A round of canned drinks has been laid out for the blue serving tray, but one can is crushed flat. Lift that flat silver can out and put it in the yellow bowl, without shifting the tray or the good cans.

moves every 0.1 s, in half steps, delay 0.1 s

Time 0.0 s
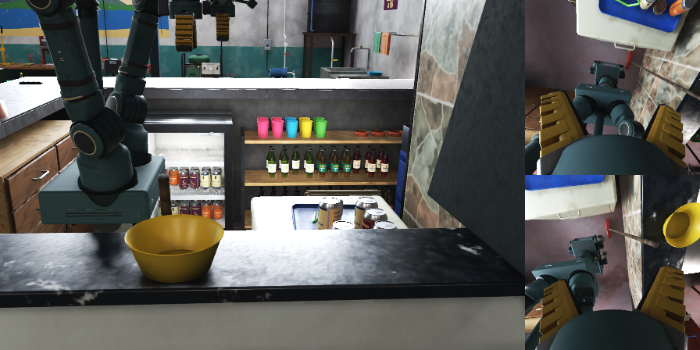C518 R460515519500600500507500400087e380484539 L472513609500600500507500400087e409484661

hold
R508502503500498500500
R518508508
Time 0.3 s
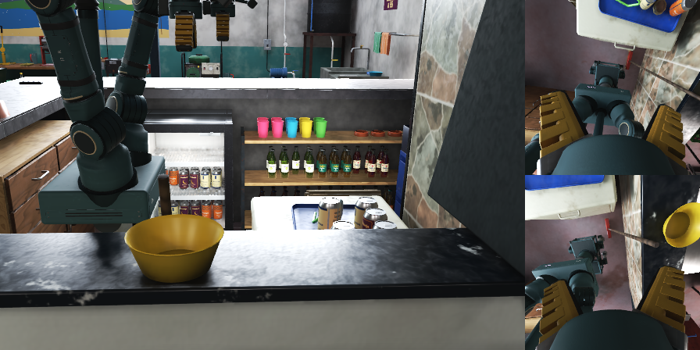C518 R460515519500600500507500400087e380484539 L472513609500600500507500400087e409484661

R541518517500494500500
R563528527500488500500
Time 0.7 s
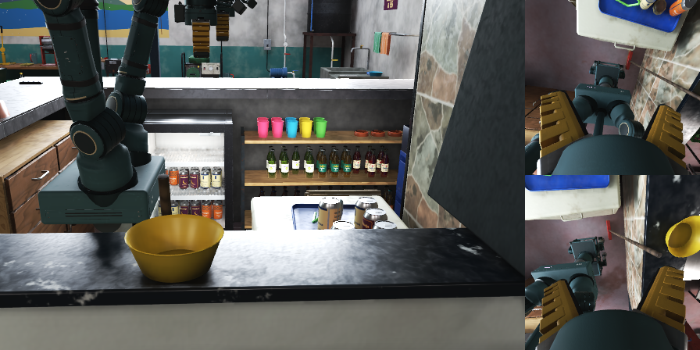C518 R472520524500600500514500401087e389484536 L472513608500600500507500400087e409484661

R598552542500482500500
R598556542500482500500
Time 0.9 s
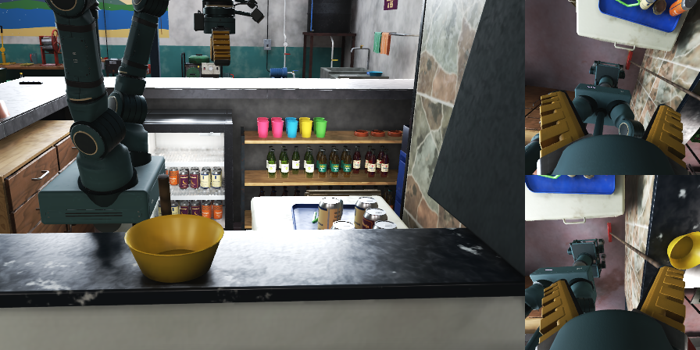C518 R482525529499600500520500402087e399485533 L472513608500600500507500400087e409484661

R595558539500482497500
R592562539500482497495
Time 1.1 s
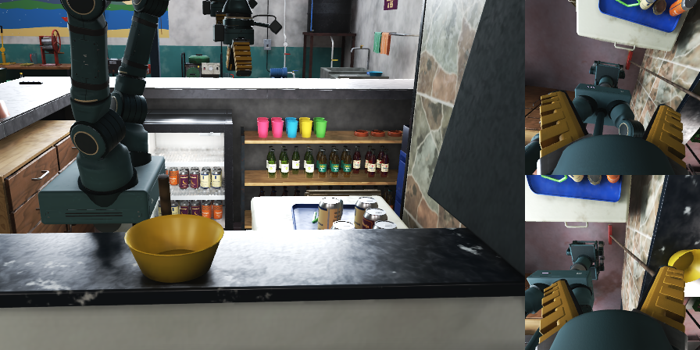C518 R492531533499600500526500404087e408487532 L472513608500600500507500400087e409484661

R589566539500482497500
R588570537500482500493
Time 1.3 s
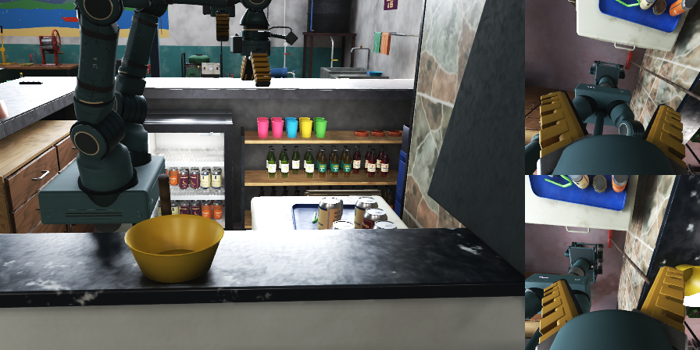C518 R501538537500600500532500405087e417490531 L472513608500600500507500400087e409484661

R588574537500482500500
R584576536502482499497
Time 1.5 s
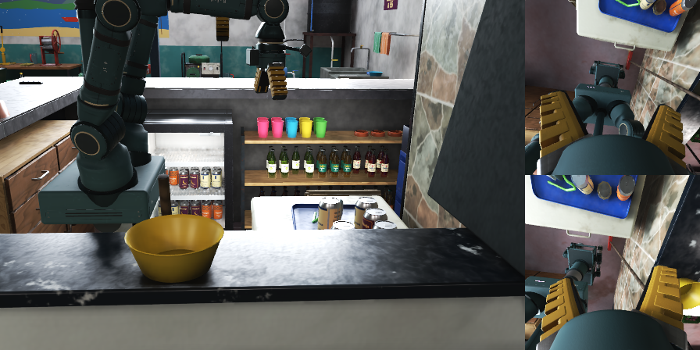C518 R510545540499600500539500408081e427494530 L472513608500600500507500400087e409484661

R580578534500482497500
R577582534500482497500
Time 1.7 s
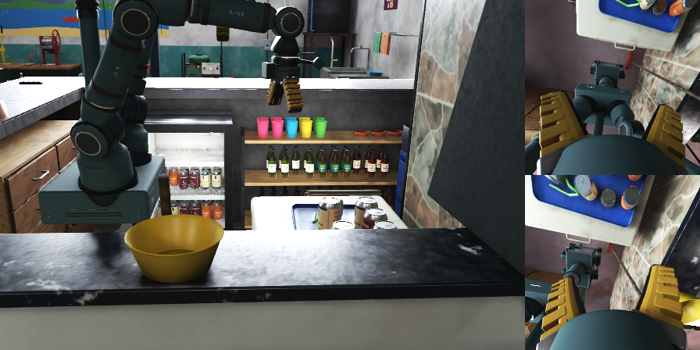C518 R519553544499600500544501410079e436498531 L472513608500600500507500400087e409484661

R574586531499482498500
R574592531499482498495
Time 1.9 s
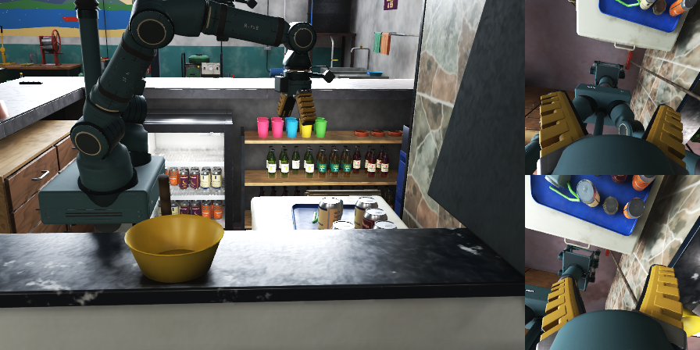C518 R528564548499600500551500414076e444503532 L472513608500600500507500400087e409484661

R569594527499482498500
R565598526502482499500
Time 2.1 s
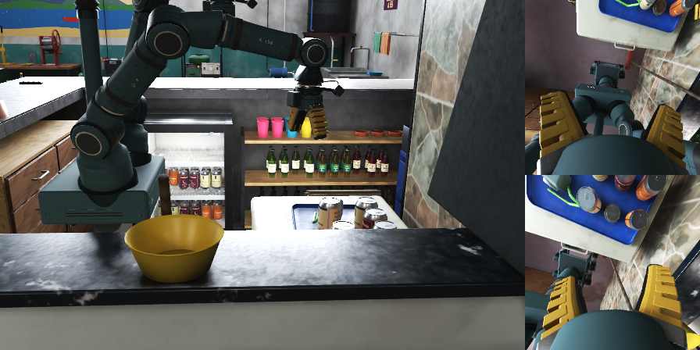C518 R533571550499600500555500417075e452509534 L472513608500600500507500400087e409484661

R559600525502482499500e566568509
R554602522500482497500e560570508
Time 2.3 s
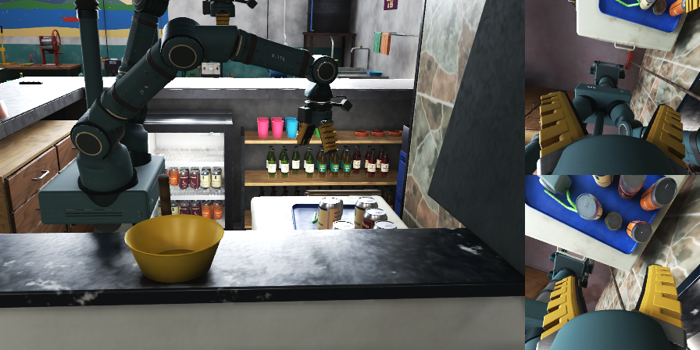C518 R539581553499600500560501420075e459516535 L472513608500600500507500400087e409483661

R548608519499482498500
R543612516499482498500
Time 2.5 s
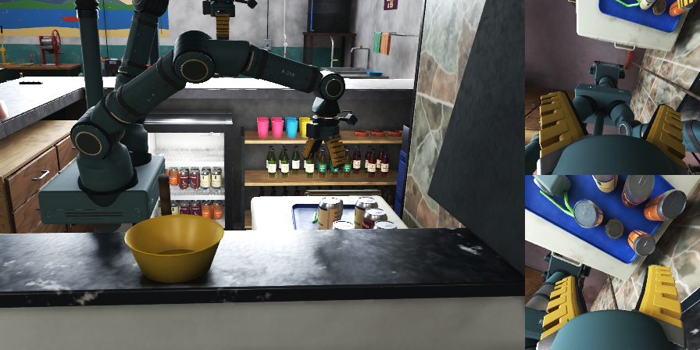C518 R545593555499600500566500424075e465524536 L472513608500600500507500400087e409484661

R535610512499484498500
R528614510500486497500
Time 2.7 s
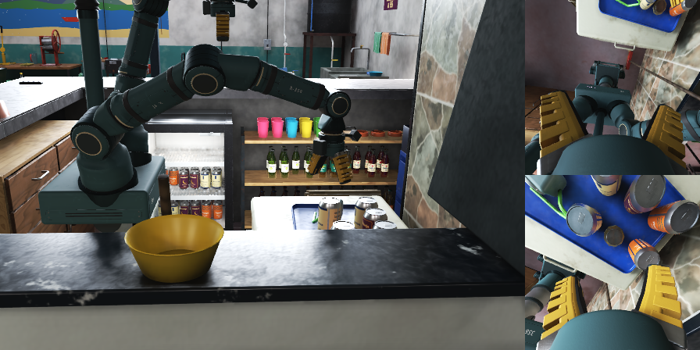C518 R548604557499600500570500428075e470531538 L472513609500600500507500400087e409484661

R519608507502490499500
R514602504
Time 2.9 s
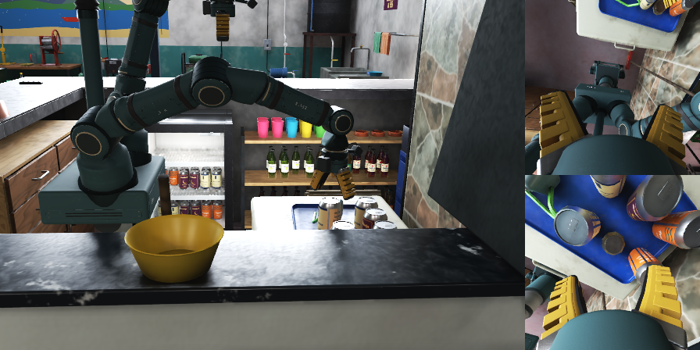C518 R551615558500600500573501431075e473538539 L472513608500600500507500400087e409484661

R507592499
R502592499
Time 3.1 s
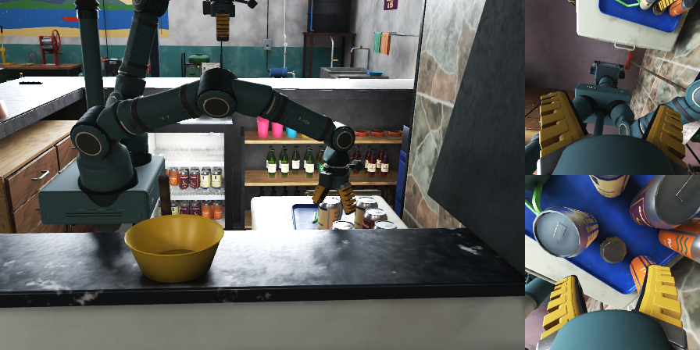C518 R552625558499600500573501432075e476544540 L472513609500600500507500400087e409484661

R500584500
R500578500
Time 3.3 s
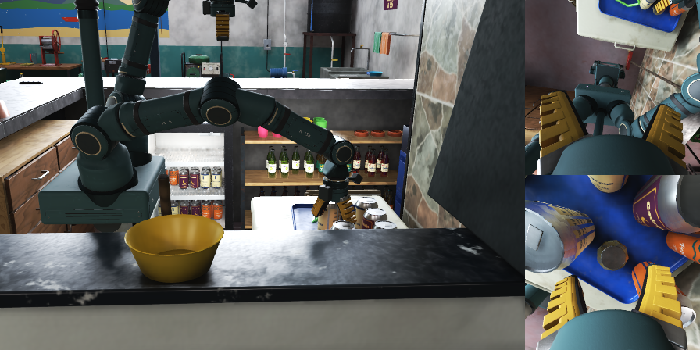C518 R551634558499600500573501432075e477549540 L472513608500600500507500400087e409484661

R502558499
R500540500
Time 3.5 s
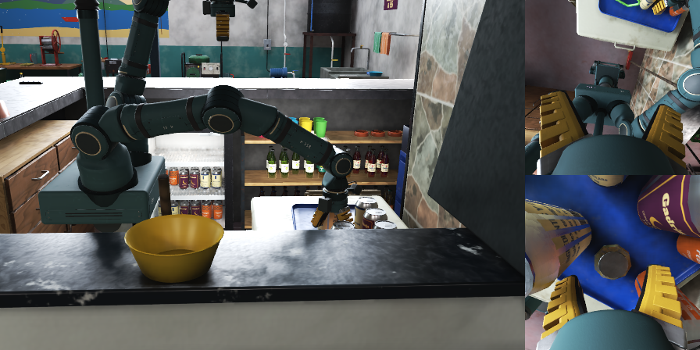C518 R551641558499600500573501432075e478553541 L472513608500600500507500400087e409484661

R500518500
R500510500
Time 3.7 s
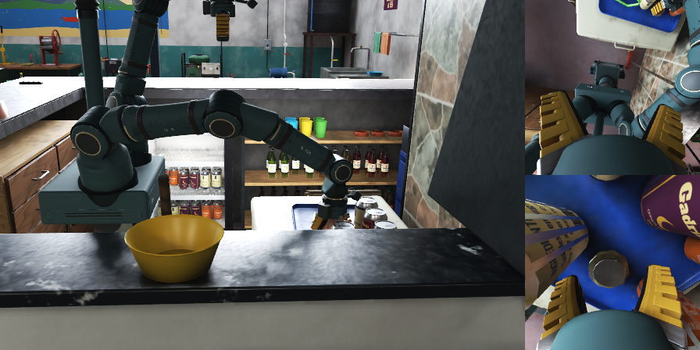C518 R552643558500600500573500432075e479555541 L472513608500600500507500400087e409484661

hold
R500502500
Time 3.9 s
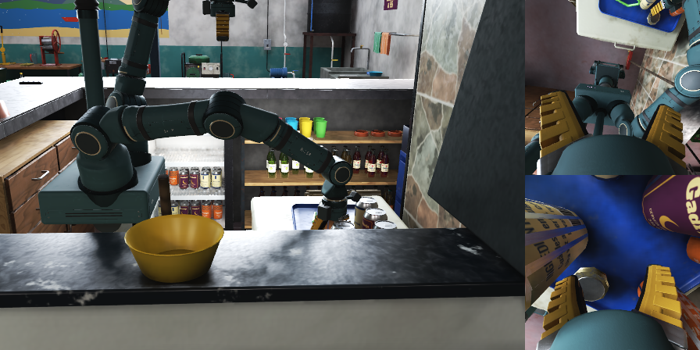C518 R552644558500600500573500432075e479555541 L472513608500600500507500400087e409484661

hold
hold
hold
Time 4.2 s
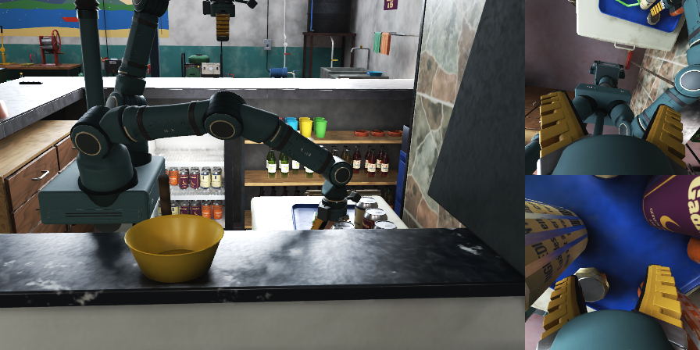C518 R552644558500600500573500432075e479555541 L472513608500600500507500400087e409484661

R497500505500506500500
R492500509500514500500
R486500512500522500500
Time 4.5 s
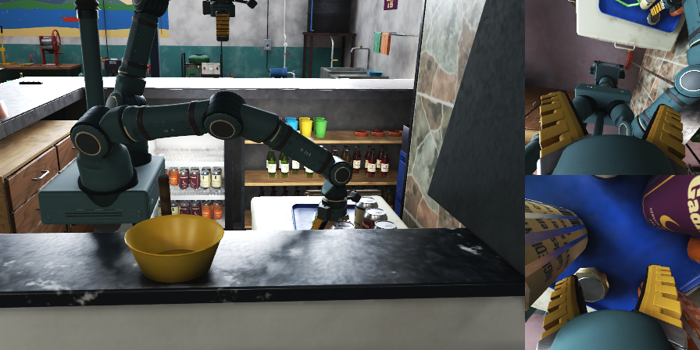C518 R551644559500600500570500428075e479554541 L472513608500600500507500400087e409484661

R484500512498528501500e496486498
R478500508500532503500
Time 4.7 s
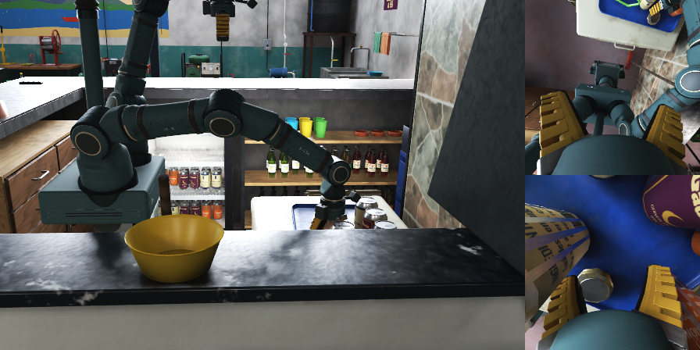C518 R550644560500600500565500424075e478553541 L472513609500600500507500400087e409484661

R477500504501534502500
R473500502501536502500
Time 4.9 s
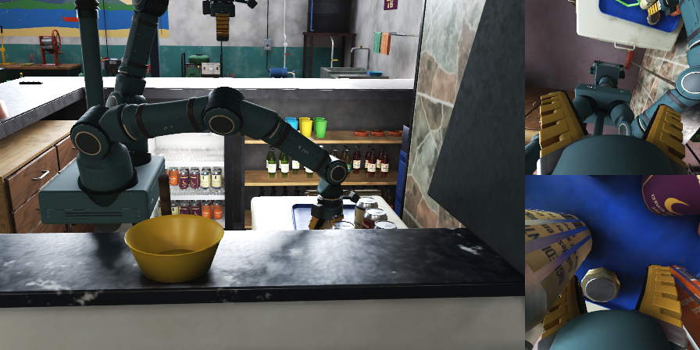C518 R547644560499600500555501417075e478551541 L472513608500600500507500400087e409483661

R473500502500536503500
R473500500500536503500
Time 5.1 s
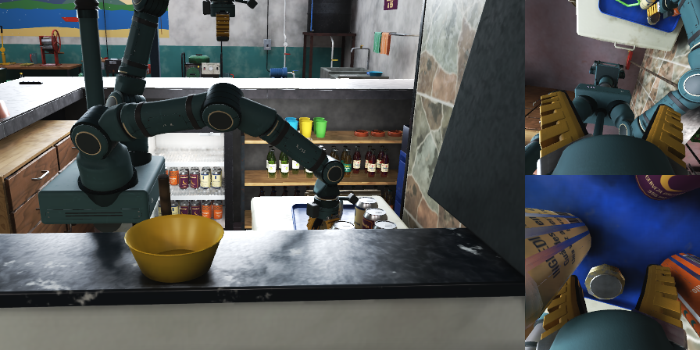C518 R545644561499600501544501410075e477548541 L472513608500600500507500400087e409483661

R477502498501534502500
R480502499501530502500
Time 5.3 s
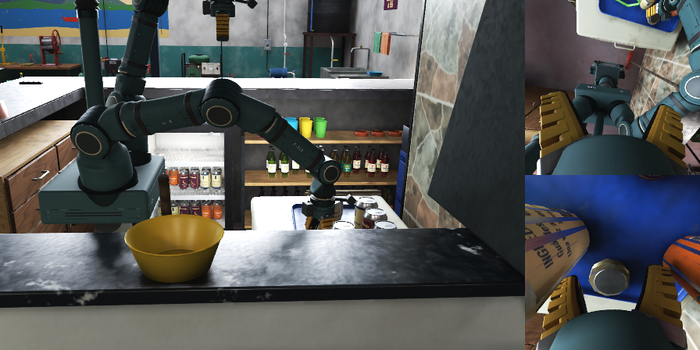C518 R542644561498600501532501405075e476546540 L472513609500600500507500400087e409483661

R482504500500528503500
R486508499498522501500
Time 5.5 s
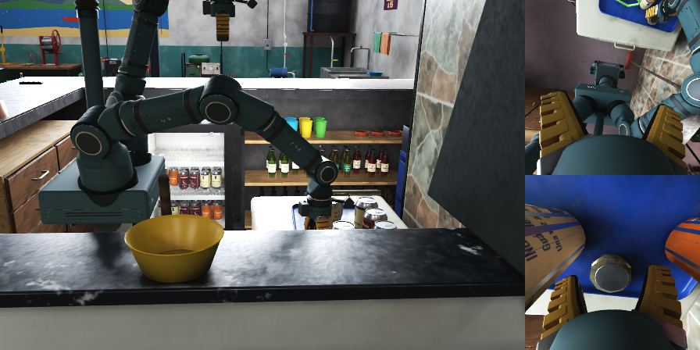C518 R540644561498600501522502402075e476545541 L472513608500600500507500400087e409483661

R489514499500518500500
R494518500
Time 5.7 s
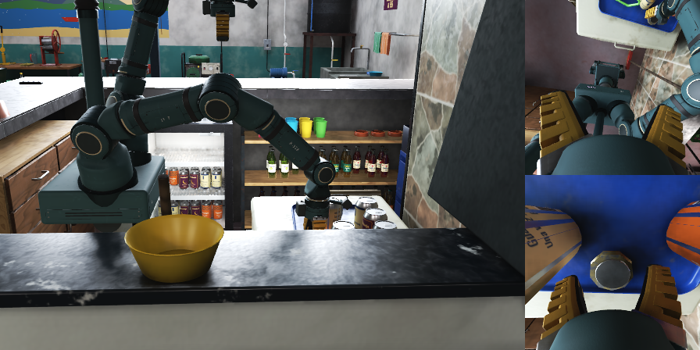C518 R539645560498600501514501401075e476544541 L472513609500600500507500400087e409483661

R497522500
R500522500
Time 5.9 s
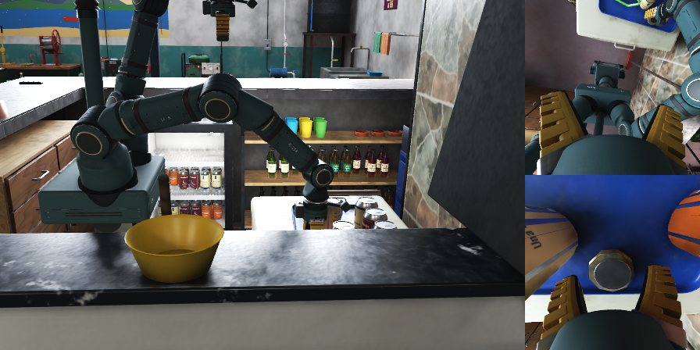C518 R538647561498600501512502401075e476545541 L472513608500600500507500400087e409483661

R500520500
R502512499
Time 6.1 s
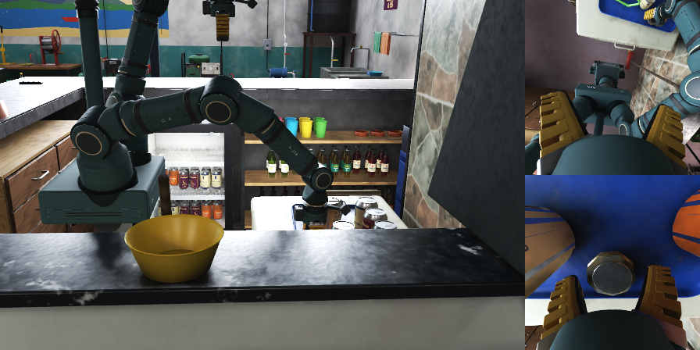C518 R538649561497600501512502401075e477547541 L472513608500600500507500400087e409483661

R500504500
hold
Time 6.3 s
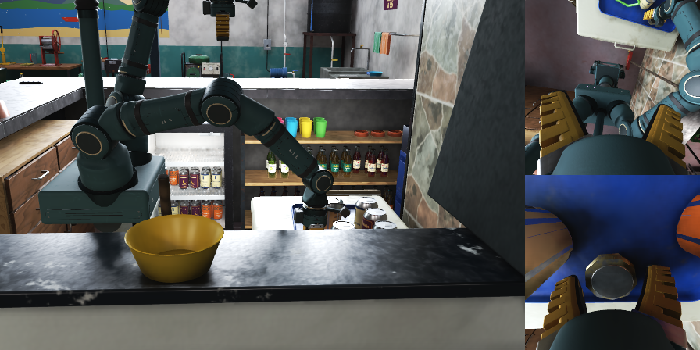C518 R538650560498600501512502401075e477547541 L472513608500600500507500400087e409483661

R500500500500500500460
R500500500
R500500500
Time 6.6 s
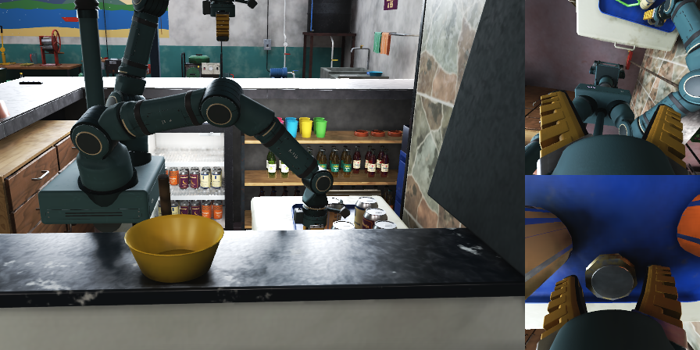C518 R538650560498600501512502401075e477547541 L472513609500600500507500400087e409483661

hold
hold
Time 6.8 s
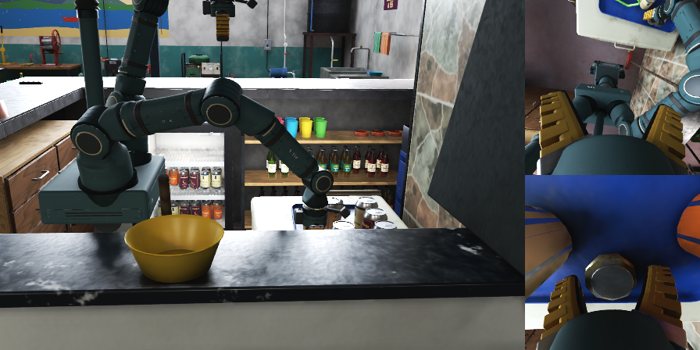C518 R538650560498600501512502401063e477547541 L472513608500600500507500400087e409483661

hold
hold
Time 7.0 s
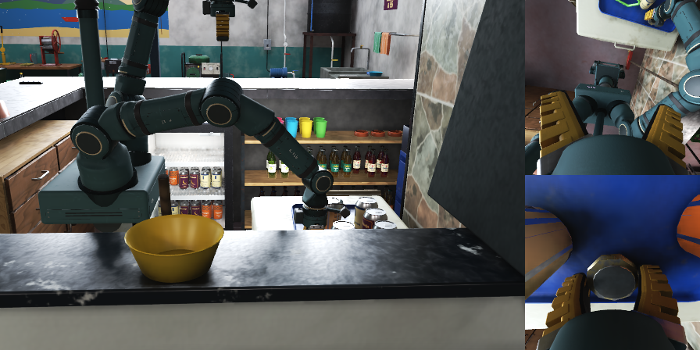C518 R538650561498600501512502401062e477547541 L472513608500600500507500400087e409483661

hold
R500486500
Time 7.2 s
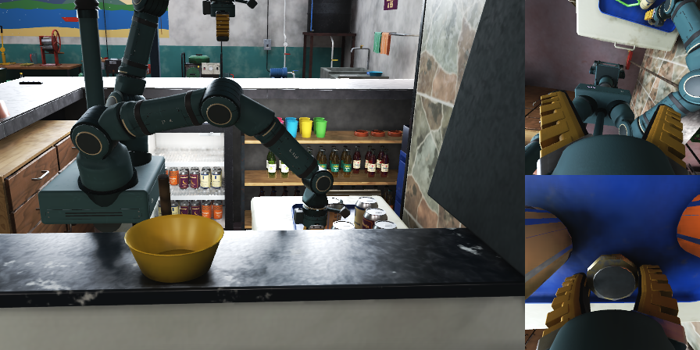C518 R538650560498600501512502401062e477547541 L472513608500600500507500400087e409483661

R500470500
R500444500
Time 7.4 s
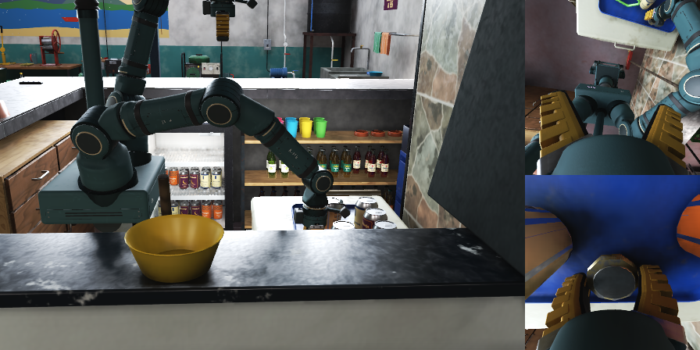C518 R538649560498600501512502401062e476545541 L472513608500600500507500400087e409483661

R500424500
R500408500
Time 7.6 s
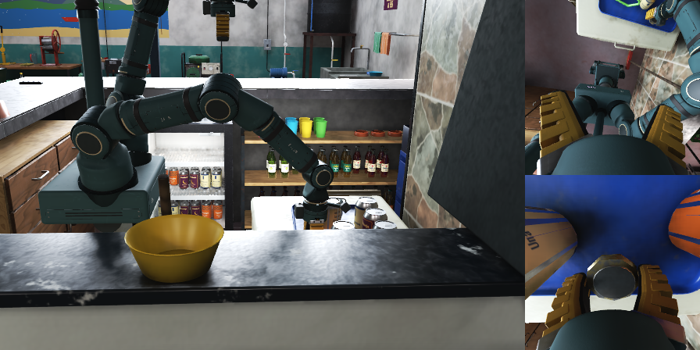C518 R538642561498600501512502401062e475540541 L472513608500600500507500400087e409483661

R500404500
R500398500
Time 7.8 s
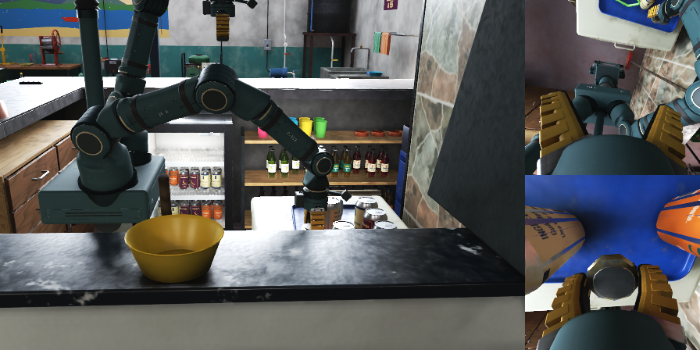C518 R538633560498600501512502401062e472534540 L472513608500600500507500400087e409483661

R500396500
R496390493e465448488
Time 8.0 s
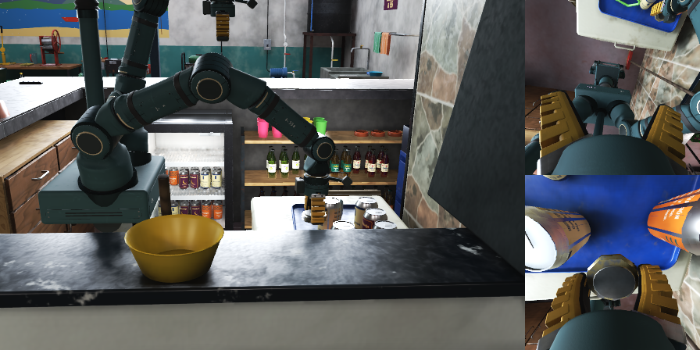C518 R538622560498600501512502401062e469528540 L472513608500600500507500400087e409483661

R490386482
R478394463
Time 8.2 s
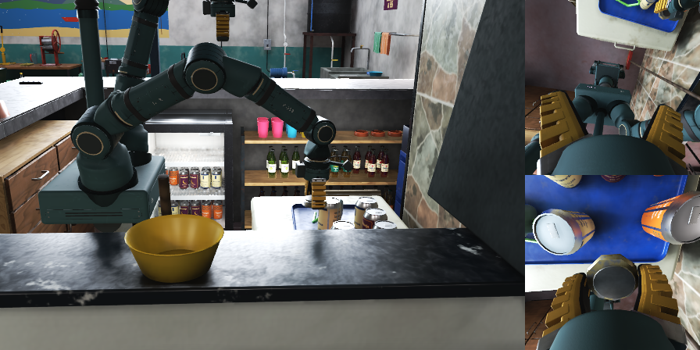C518 R538610560498600501512502401062e464522538 L472513609500600500507500400087e409484661

R469402450
R459412435
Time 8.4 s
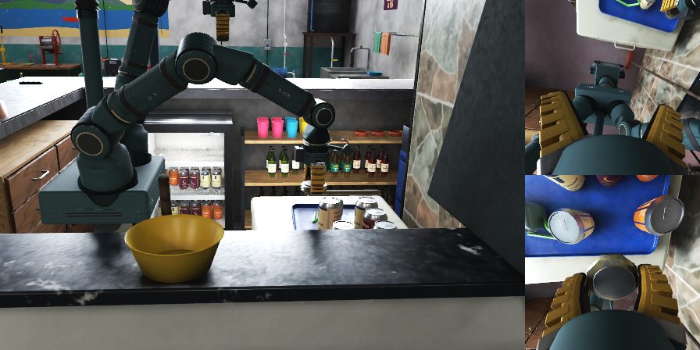C518 R535600555498600501512502401062e459516535 L472513609500600500507500400087e409484661

R453424424
R448438416
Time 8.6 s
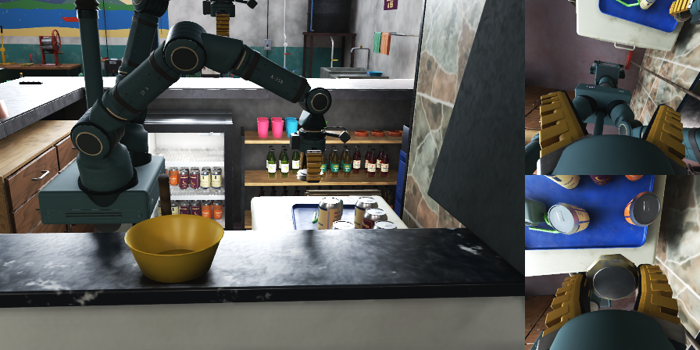C518 R531591549498600501512502401062e452511532 L472513609500600500507500400087e409484661

R445446410
R443456407
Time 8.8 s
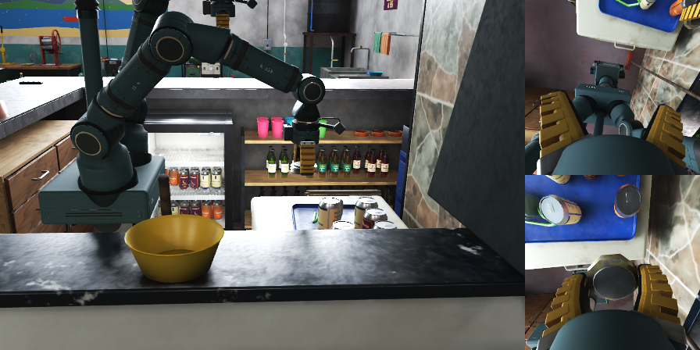C518 R525585540498600502512502401062e445506528 L472513608500600500507500400087e409484661

R441462405
R439470402
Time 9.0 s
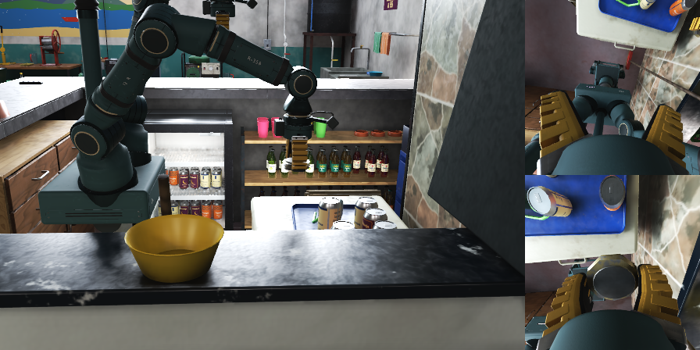C518 R519580530498600502512502401062e439503525 L472513608500600500507500400087e409484661

R440474404
R437478401
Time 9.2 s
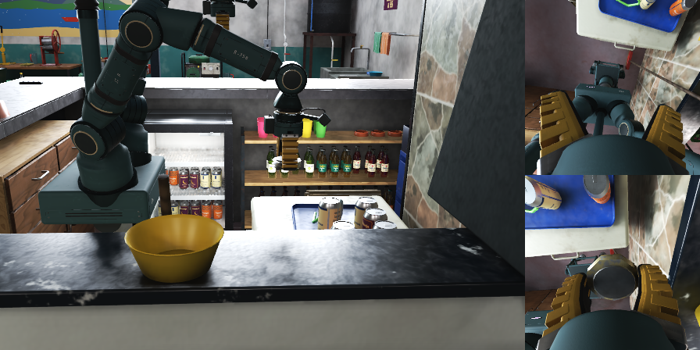C518 R513577520498600502512502401062e433501523 L472513608500600500507500400087e409484661

R437482401
R438488398
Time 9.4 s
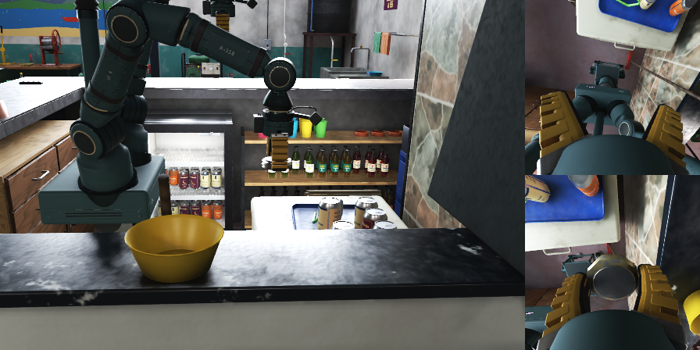C518 R506575510498600502512502401062e427499521 L472513608500600500507500400087e409484661

R439490399
R437494401
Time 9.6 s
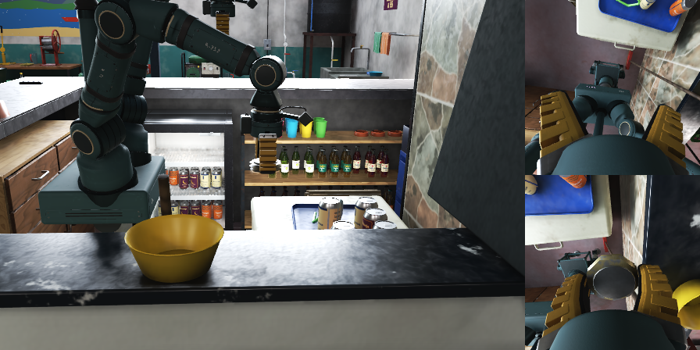C518 R500574500498600502512502401062e423498520 L472513608500600500507500400087e409484661

R436496399
R436500399
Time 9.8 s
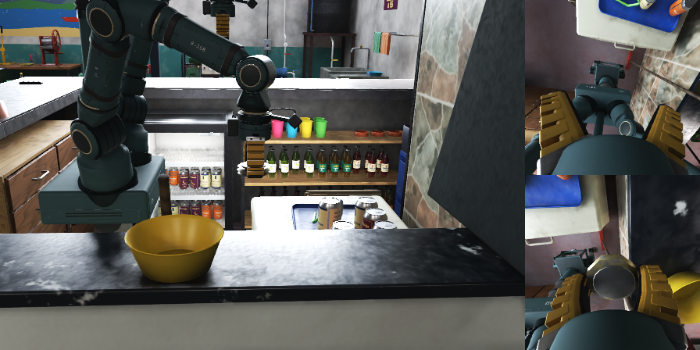C518 R494573490498600502512502401062e420497518 L472513608500600500507500400087e409484661

R438500398
R439504399
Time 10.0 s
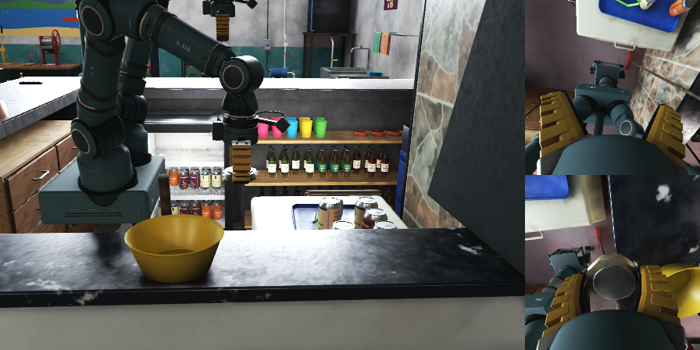C518 R485573477498600502512502401062e418497517 L472513608500600500507500400087e409484661

R439508402
R437510401
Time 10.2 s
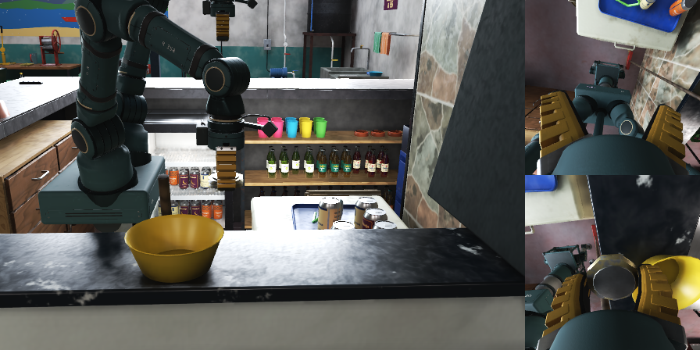C518 R481574469498600502512502401062e417499514 L472513608500600500507500400087e409484661

R439510402
R441514405
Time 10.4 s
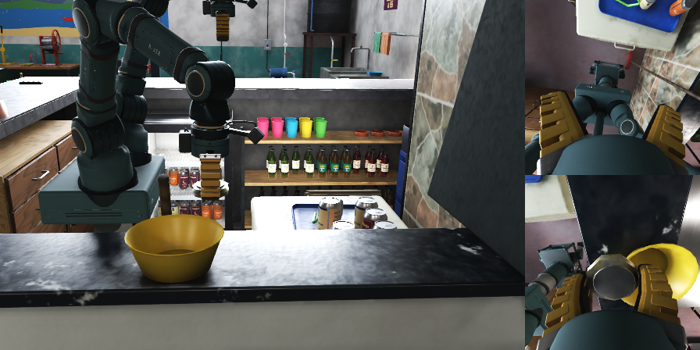C518 R474575459498600502512502401062e416500512 L472513609500600500507500400087e409484661

R449516417
R464512441
